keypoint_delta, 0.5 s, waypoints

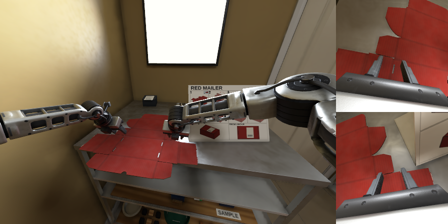R 39 353 459, 3 83 56, 99 7 -16, 50. L -260 352 497, 14 84 53, 99 -7 -15, 50. Base. Camera 1256, 0 43 90, 100 0 0

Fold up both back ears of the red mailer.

R497526525497489512496495511 L461527539512486511513492513 B500500500
